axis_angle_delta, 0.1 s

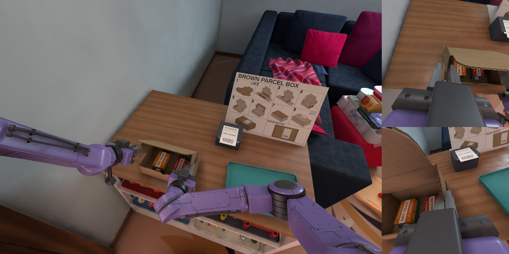R 473 -18 901, 85 -35 -40, -39 -92 -3, 6. L 526 197 965, 65 -28 -70, -43 -90 -4, 20. Base. Head -2 48. Camera 128 -4 1529, 67 -3 -75, -4 -100 0

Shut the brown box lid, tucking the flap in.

right position: 0.0 0.0 0.0; rotation: -0.45 -0.81 -0.38 0.2; gripper: 0.0
left position: 2.0 1.8 4.8; rotation: 0.50 0.21 -0.84 22.6
head: -0.2 0.0
